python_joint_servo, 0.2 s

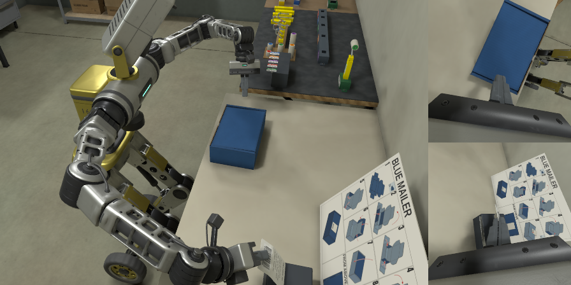R joints -49 116 26 56 -2 61 -148, 558 -484 955, 63 57 -53, 66 -2 76, 0. L joints 98 60 -80 111 -72 83 -29, 423 185 941, 11 -37 -92, -99 -16 -5, 0. Torso joints 280. Base. Camera 544 -899 1658, -16 73 -66, 98 21 -1
right.servo_j([-0.852, 2.024, 0.447, 0.980, -0.032, 1.065, -2.581])
right.gripper.move(0.000)
left.servo_j([1.708, 1.047, -1.398, 1.932, -1.259, 1.445, -0.498])
left.gripper.move(0.000)
torso.move(0.280)
base.move(0.000, 0.000, 0.000)

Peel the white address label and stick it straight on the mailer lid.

right.servo_j([-0.549, 1.871, 0.329, 1.311, -0.191, 0.858, -2.472])
left.servo_j([1.587, 1.149, -1.359, 1.876, -1.199, 1.238, -0.598])
